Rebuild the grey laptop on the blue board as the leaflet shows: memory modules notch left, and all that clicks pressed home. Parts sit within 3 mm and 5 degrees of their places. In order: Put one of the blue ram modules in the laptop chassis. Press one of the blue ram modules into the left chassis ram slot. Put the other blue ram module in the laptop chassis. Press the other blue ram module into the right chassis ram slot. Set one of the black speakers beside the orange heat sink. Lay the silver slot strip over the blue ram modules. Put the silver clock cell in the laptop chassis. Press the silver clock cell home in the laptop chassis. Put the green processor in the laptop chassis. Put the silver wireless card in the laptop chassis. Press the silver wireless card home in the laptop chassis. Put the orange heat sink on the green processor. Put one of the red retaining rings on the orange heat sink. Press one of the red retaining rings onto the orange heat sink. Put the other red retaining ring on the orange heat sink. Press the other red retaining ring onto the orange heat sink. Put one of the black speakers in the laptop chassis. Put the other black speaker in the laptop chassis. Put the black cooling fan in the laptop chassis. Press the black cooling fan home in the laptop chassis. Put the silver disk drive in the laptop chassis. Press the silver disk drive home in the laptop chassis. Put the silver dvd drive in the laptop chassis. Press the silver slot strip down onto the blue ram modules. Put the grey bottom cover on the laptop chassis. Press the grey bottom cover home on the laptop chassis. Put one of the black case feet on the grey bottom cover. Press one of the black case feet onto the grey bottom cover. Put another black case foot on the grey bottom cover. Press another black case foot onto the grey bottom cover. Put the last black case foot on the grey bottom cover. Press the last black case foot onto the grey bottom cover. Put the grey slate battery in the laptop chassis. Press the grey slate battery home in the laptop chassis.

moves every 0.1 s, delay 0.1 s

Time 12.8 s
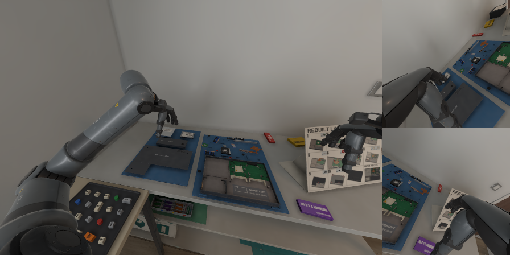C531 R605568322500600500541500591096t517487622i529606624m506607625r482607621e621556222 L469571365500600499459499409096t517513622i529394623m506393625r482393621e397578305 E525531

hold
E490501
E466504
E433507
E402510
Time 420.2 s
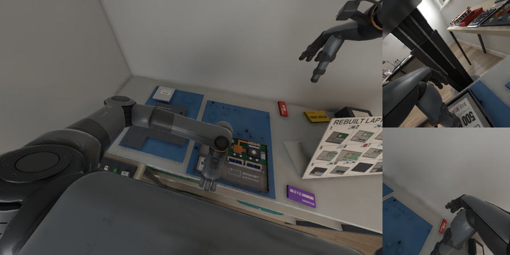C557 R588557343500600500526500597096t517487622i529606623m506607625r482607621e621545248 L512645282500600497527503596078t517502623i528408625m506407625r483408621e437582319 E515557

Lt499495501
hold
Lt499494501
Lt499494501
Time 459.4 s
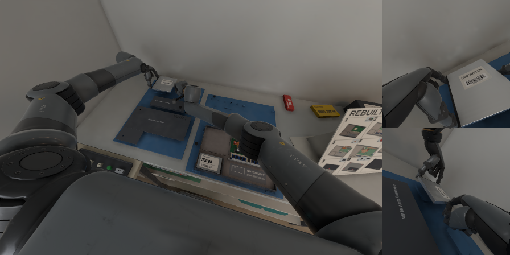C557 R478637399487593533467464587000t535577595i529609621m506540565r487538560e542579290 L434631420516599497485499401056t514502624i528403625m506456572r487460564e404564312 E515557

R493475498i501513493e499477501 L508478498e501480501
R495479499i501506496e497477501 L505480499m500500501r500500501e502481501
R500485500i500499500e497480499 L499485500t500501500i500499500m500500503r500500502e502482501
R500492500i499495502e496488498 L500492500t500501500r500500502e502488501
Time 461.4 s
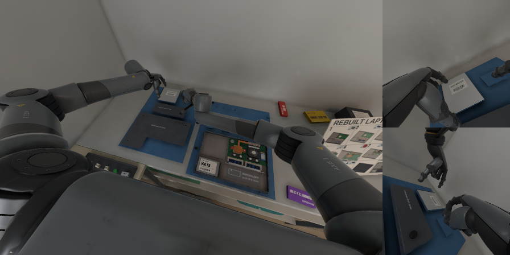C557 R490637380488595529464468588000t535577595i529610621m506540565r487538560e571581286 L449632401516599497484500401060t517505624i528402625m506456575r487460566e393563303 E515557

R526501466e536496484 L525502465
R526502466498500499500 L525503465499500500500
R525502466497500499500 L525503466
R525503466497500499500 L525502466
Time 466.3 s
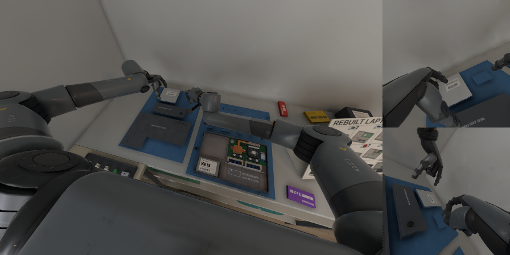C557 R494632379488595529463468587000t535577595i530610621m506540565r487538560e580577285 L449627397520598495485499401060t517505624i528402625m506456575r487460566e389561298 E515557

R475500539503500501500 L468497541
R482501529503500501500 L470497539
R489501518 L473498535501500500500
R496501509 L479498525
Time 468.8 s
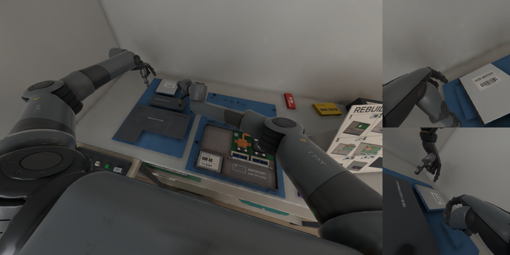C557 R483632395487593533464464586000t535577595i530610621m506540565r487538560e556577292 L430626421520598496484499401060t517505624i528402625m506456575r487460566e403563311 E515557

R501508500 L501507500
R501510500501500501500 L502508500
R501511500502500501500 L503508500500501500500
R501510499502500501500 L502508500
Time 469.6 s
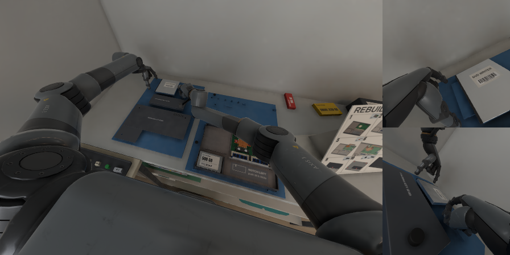C557 R483639395485592536465461585000t535577595i530610621m506540565r487538560e553583288 L431632421520598494482497402060t517505624i528402625m506456575r487460566e406566313 E515557

R499507500 L500507500
R497504501 L500504500
R495501502 L500501500
R493501502
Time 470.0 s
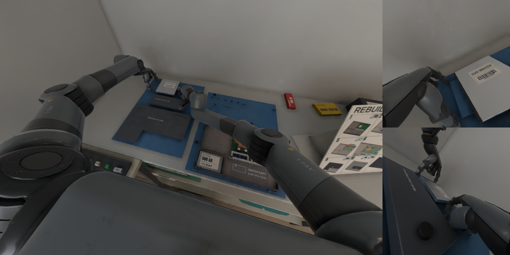C557 R483642396485592536465461585000t535577595i530610621m506540565r487538560e550585287 L431635421520598494482497402060t517505624i528402625m506456575r487460566e407567313 E515557

R492501502e491495503
R492501502e491494503
R491501502e489495501
R492501501e488496500 L500500500
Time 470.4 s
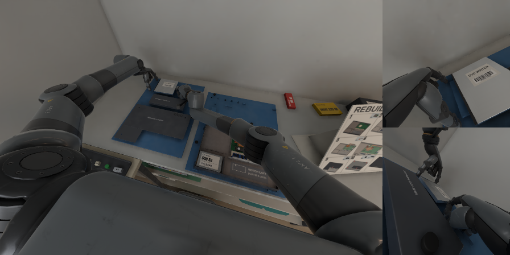C557 R480642397485592537465460585000t535578594i530610621m506540565r487538560e545583288 L431635421520598494482497402060t517505624i528402625m506456575r487460566e407567313 E515557

R492501501e487497500
R492502502e486496500
R493502502
R494502502t501499501 L502500499
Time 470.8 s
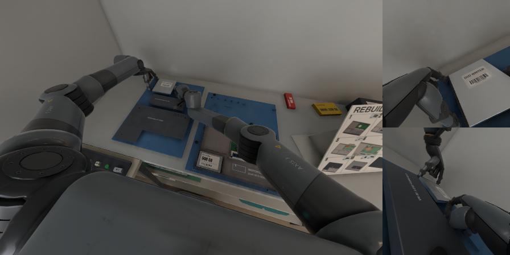C557 R476642398485592537465460585000t535578594i530610621m506540565r487538560e540582289 L431635421520598494482497402060t517505624i528402625m506456575r487460566e407567314 E515557

R493502501 L505500499
R493502501t501498501i500501500 L506501499
R493502500499499500500t500499500i500503499 L507501499i500502501
R493503499 L508502499
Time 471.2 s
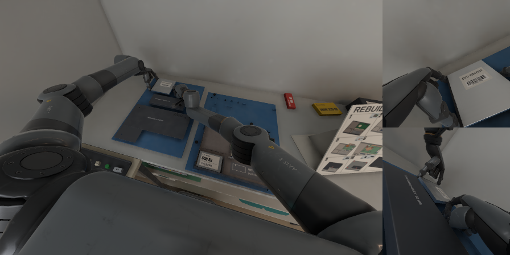C557 R475642399485591537466460585000t536577595i529606622m506540565r487538560e535581288 L431634421520598494483498401060t516505624i528401624m506456575r487460566e406567313 E515557

Rt499501500 Li500503501
Ri501507498 Li500504501
Ri501508498 Lt503502500
Ri501509497 Lt504502500
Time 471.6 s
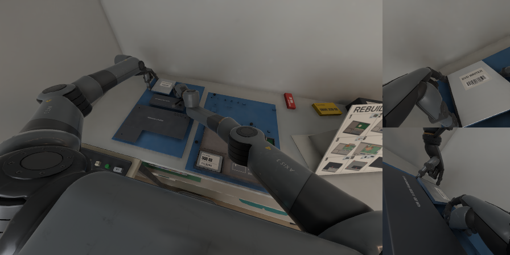C557 R475641400484591538467459585000t535577595i529604623m506540565r487538560e533581287 L432634421520598494484498401060t514504624i528401625m506456575r487460566e406567313 E515557

Ri501510497 Li499504501
Ri501513495 Lt505501499
Ri501512496 Li500504500
Ri502514494 L507502499
R494503497i501513495e501494503 L507501499t505501500
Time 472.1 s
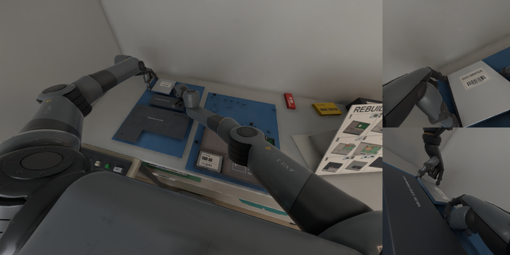C557 R475641400484591538467459585000t535577595i529604623m506540565r487538560e533582287 L431634421520598495484498401060t516505623i528402625m506456575r487460566e406567313 E515557

R494502497e503494504
Ri502515494e501495503 Lt505500501i500504501
hold
Ri502515493
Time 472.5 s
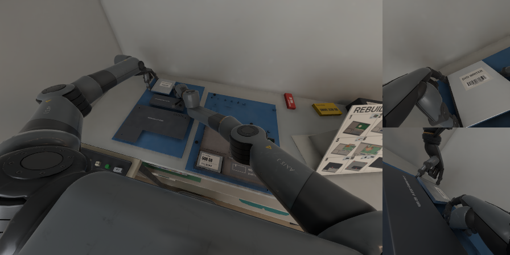C557 R475642399484591538467459585000t535577595i529606622m506540565r487538560e535581288 L431634420520598494484498401061t516506623i528402625m506456575r487460566e406567313 E515557

L508501499
Ri502515493 Lt505499501
hold
R493500497i502514493
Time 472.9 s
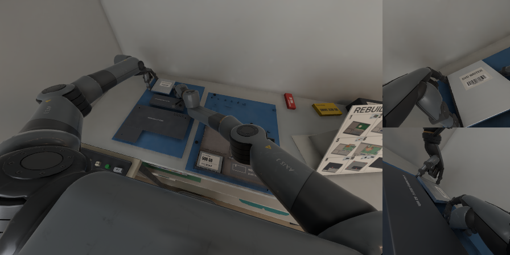C557 R475642399485592537467460585000t535578595i529609621m506540565r487538560e535581288 L431634421520598494484498401061t517506623i528402625m506456575r487460566e406567313 E515557

hold
hold
R493498497 L510499498
R494496496t501499500i501511495 L511497498
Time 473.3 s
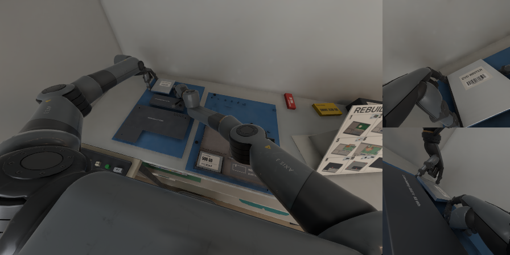C557 R475642399485592537467460586000t535578594i530611620m506540565r487538560e534580288 L431634420520598494484498401060t517506624i528402625m506456575r487460566e406567313 E515557

R495495496t500499500i501510495 L509496498
R495495496i501506497e508491507 L509496498
R495496497i501507496e505491506 L509496498t504498500i500502501
R495496497i501506497 L510495498
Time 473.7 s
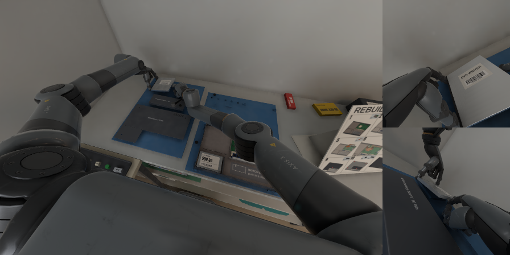C557 R475640399484591537467460585000t535577594i530618617m506540565r487538560e538579289 L432633420520598494483497401060t517506624i528403625m506456575r487460566e406567312 E515557

R496496496i501505497 L511495498
R498496496i500503498 L513495497
R499495496i500500499 L513494497t504500500
R506494498i500496502 L505494498t499501500i500499500
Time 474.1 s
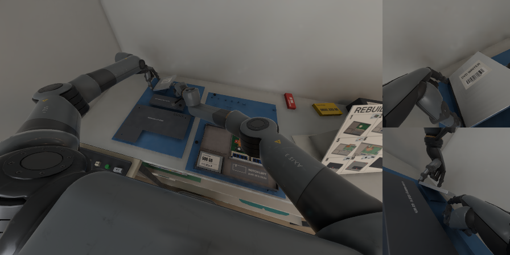C557 R474638398484592537466460585000t535577594i531621615m506540565r487538560e541577291 L435631420520598494482497402058t520504624i528404626m506456575r487460566e405566312 E515557

R506495498i499494503 L505495498t497501500i500498499
R505496499i499493504 L505496498t496501500
R506497498i499493503 L506497497
R509498496 L508498496
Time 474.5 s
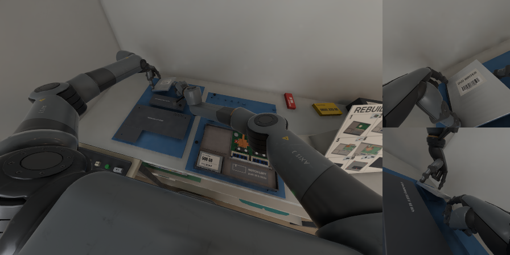C557 R476636397485592536465461585000t535577594i530615619m506540565r487538560e546574293 L437629419520598494482497402059t518505624i528403625m506456575r487460566e404565312 E515557

R510498495i500497501 L510499495
R510498495 L511499494
R510499495 L510499494
R510499495 L510498495
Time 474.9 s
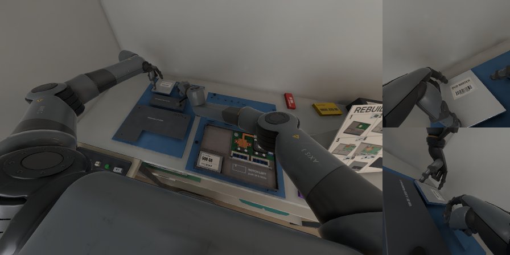C557 R481635395485592536465461585000t535577594i530610621m506540565r487538560e553573293 L441629417520598494482497402060t517505624i528403625m506456575r487460566e403565311 E515557

R510498495 L510498495e497496498
R510498495 L510498495
R511499495 L510498495
R510499495 L510499495
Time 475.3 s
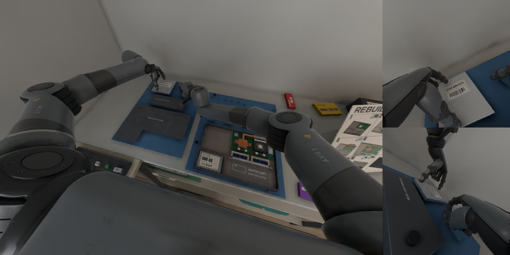C557 R485635393485592536465461585000t535577594i529610621m506540565r487538560e560573293 L446628415520598494482497402060t517505624i528403625m506456575r487460566e402564310 E515557

R509499495 L510499495
R508499496 L509499495
R505499498 L505499497
hold
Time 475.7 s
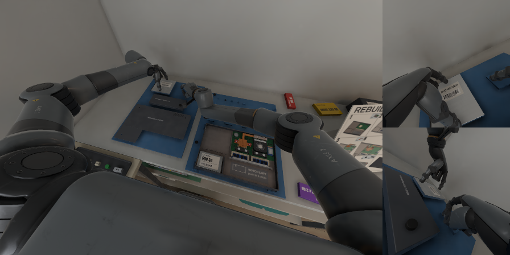C557 R489634391485592536465461585000t535577594i529610621m506540565r487538560e565572292 L450627413520598494482497402060t517505624i528403625m506456575r487460566e401564310 E515557

R500500500
hold
hold
hold
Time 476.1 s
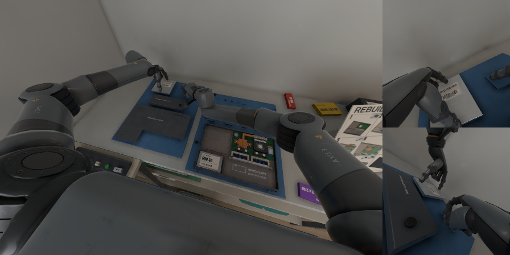C557 R490634391485592536465461585000t535577594i529610621m506540565r487538560e566572292 L450627412520598494482497402060t517505624i528403625m506456575r487460566e401564310 E515557

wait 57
R495499503501498497500 L493500503501500502500t500498500i500502500
R489499507501497494500 L486499506501500503500i500503501
R485500509501496493500 L481499508501500504500t500493501i499507501m500500498r500500498
R484500510501496492500 L478500509501500505500t500501500i500501500m500500499r500500501
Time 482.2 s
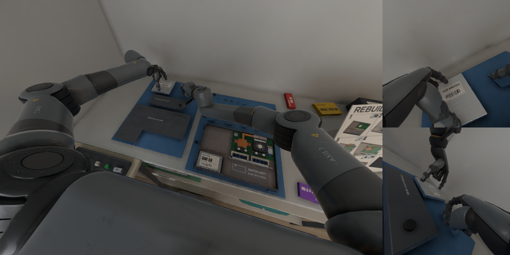C557 R487634393488592537461462584000t535577594i529610621m506540565r487538560e562571293 L447627414518598495482498402057t517504624i528404625m506456575r487460566e401564310 E515557

R485500510502496491500 L478500509502500505500t500496501i500504500r500500499
R486499510502496492500 L479499509502500505500t500501499i500497499m500500501r500500501
R489502507501497494500 L479499509501500505500t500497500i500502500
R493506504501498496500 L480500509501500504500t500502499i500497499
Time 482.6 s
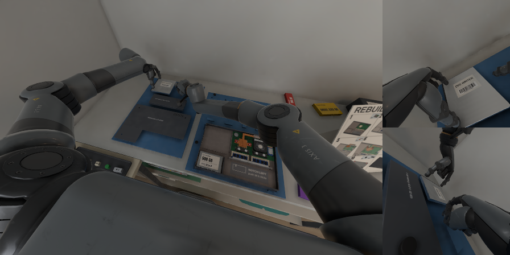C557 R481634397497592538451465580000t535577594i529610621m506540565r487538560e550568295 L437627418511599497482499402052t517501624i528408625m506456574r487460566e402563311 E515557

R497509502 L485504506501500503500i500498500
R500509500 L491508504501500502500
L495510502
L498509500
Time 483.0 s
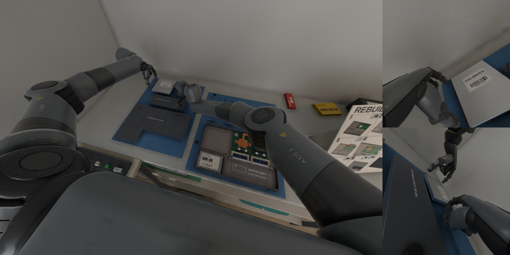C557 R479638398499592539448466579000t535577594i529610621m506540565r487538560e544570294 L431629421506600498482499402056t517502624i528405625m506456575r487460566e404564312 E515557

L500506499
hold
hold
L500499500
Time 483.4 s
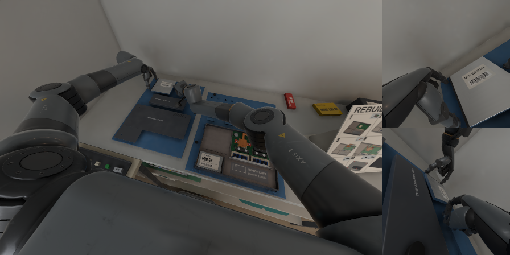C557 R479638398499592539448466579000t535577594i529610621m506540565r487538560e544571294 L430632421506600498482499402056t517503623i528405625m506456575r487460566e404565312 E515557

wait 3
R500503500 L500502500500499500500
R499505500 L501504500
R499506500 L501506500500499499500
R499505501 L501505500
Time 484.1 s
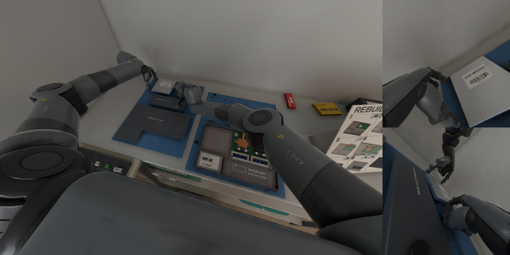C557 R479639398499592539448466579000t535577594i529610621m506540565r487538560e543572293 L430632421506600498483499401056t517503623i528405625m506456575r487460566e405565312 E515557

R497503501 L503503499501499499500
R494501501 L504501499e498496499
R493500499 L505500498e498496499
R493500498i500501500 L505499498
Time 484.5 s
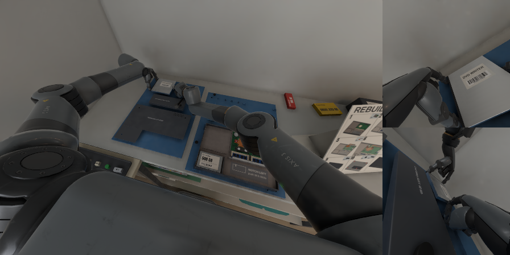C557 R478640399499592539449466579000t535577594i529610621m506540565r487538560e539574292 L431634421507600499484500401056t517503623i528405625m506456575r487460566e404566312 E515557

R492501497 L507500498t501500500
R491502496 L508500498i500501500
L508501498
R492502496 Lt504501500
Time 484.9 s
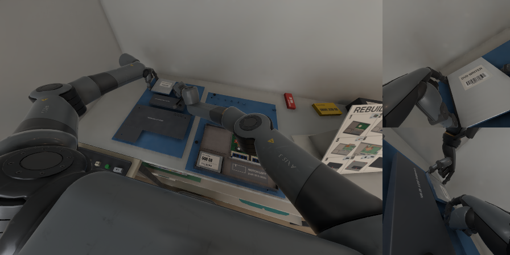C557 R477640399500592540450465579000t535577594i529605623m506540565r487538560e537574292 L432634420506600499485500401055t514502623i528404625m506456575r487460566e404565312 E515557

Ri501508497 Li500502500
Ri501509496 Lt505501500
Ri501510496
Ri501511496 Lt506502500i500503500
Ri501510496
Ri501511496 Lt507502501
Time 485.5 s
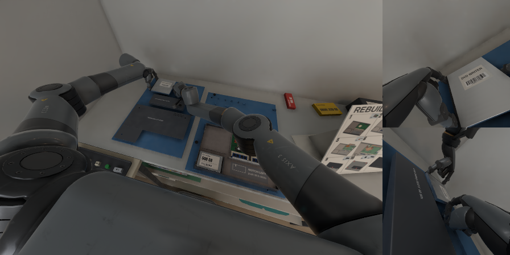C557 R477640399499592540451465580000t535577594i529605622m506540565r487538560e537575291 L432634420506600499486500401055t515502623i528404625m506456575r487460566e404565312 E515557

R492502495498497500500 L508501499499502498500
R491502495497499502500i501512495 L507501499498502496500
R490502494496501505500 L507501499498501493500i500502501
R490501494495502506500i501512495 L507502499498501491500t506501500
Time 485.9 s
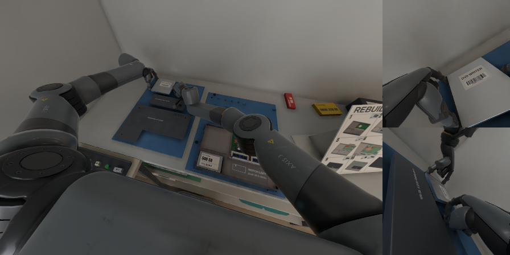C557 R476640399498592539453465581000t535577594i529605622m506540565r487538560e537575291 L431634420508600498485499401056t516503624i528405624m506456575r487460566e404565312 E515557

R489501494494502507500i501514494 L507501500498501490500i500503501
R489501494494502507500i502515493 L507501500497501491500t504501500
R489500493495502507500 L507501499497502491500t502495501i500507501m500500499r500500499
R489500494495502507500i502515493 L507501499498502490500t501490502i499512501m500500497r500500497
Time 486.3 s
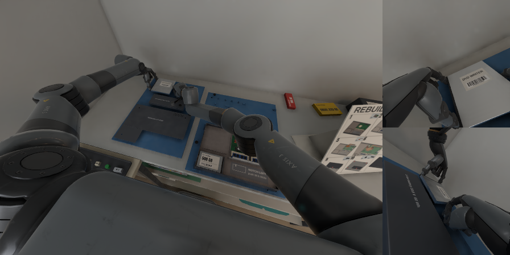C557 R475640398490594533463466586000t535577594i529606622m506540565r487538560e537575291 L431634420520598495486498401056t516503624i528405625m506456575r487460566e406566313 E515557

R489500495495502507500i502515493 L507501499498501490500t501487502i499514501
R489499494495502507500i502515493 L507501499497501491500m500500497r500500497
R490499494495502507500 L507502498497502491500m500500497r500500497
R491499495495502507500i502515494 L508502498497502491500t503496500m500500497
